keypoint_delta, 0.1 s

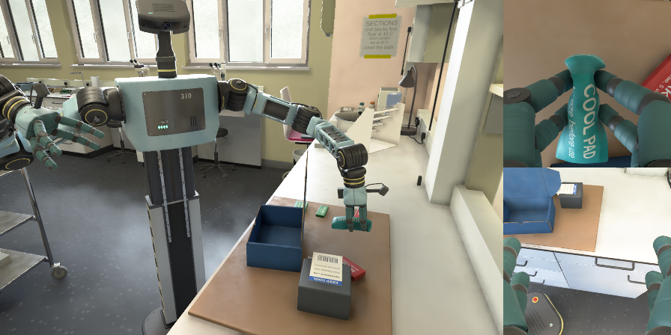R -393 205 661, 82 53 -19, -23 0 -97, 112, tips 19 -66 131, 19 66 131, -19 66 131, -19 -66 131. L 318 511 823, 16 98 -6, -34 0 -94, 10, tips 18 12 131, 19 -14 131, -19 -17 131, -19 16 131. Base. Camera 608, 0 36 93, 100 1 0

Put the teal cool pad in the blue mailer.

R500500500500500500500500500t500500500i500500500m500500500r500500500 L499498500503499510497499492t501498500i500503499m500501500r500498500 B500500500
